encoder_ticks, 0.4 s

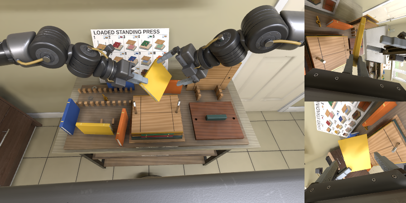R joints 93 44 -95 124 -43 -12 12, 509 -94 318, 32 63 -71, -32 -63 -70, 110. L joints 85 36 -92 119 -37 -6 152, 483 11 302, 14 -76 -63, -32 -64 70, 14. Torso joints 858. Base. Camera 120 -4 721, 55 -3 -84, -6 -100 0
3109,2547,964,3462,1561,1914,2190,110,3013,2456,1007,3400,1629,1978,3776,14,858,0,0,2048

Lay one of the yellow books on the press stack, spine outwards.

3104,2543,963,3459,1564,1910,2186,110,3009,2459,1008,3407,1632,1974,3780,6,858,0,0,2048
